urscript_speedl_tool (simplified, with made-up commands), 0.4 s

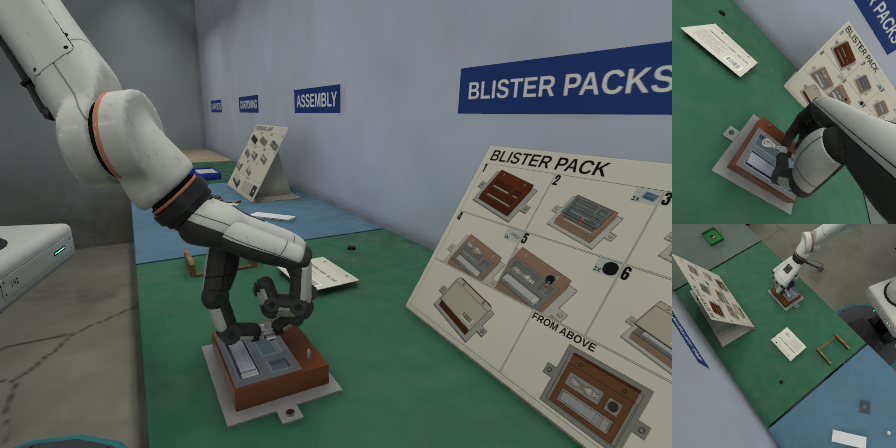R -85 278 470, 8 99 -10, 89 -3 45, 4, tips 24 47 155, 26 82 157, 9 62 100, -14 57 89, -31 56 81. Camera 321, 0 26 97, 100 0 0

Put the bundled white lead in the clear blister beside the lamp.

speedl(in_tool([0.004, 0.002, 0.000, 0.00, 0.00, -0.02]), a=5)
rq_move(252)
set_thumb([0.000, 0.000, 0.000])
set_index([0.000, 0.000, 0.000])
set_middle([0.000, 0.000, 0.000])
set_ring([0.000, 0.000, 0.000])
set_little([0.000, 0.000, 0.000])
